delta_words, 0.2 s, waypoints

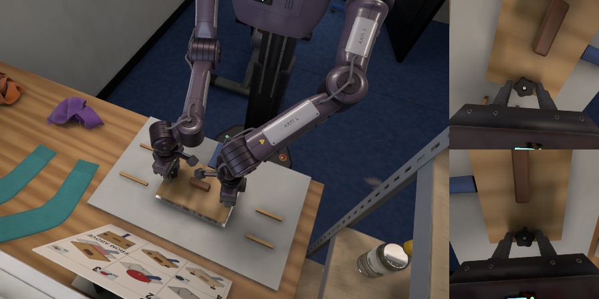R -143 835 435, 0 100 0, -36 0 -93, 47. L 41 836 355, 0 100 0, 13 0 99, 47. Base. Camera 910, 3 84 53, 100 -3 0

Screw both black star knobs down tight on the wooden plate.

R down 1 tipaway 0 L left 1 tipaway 0 B500500500
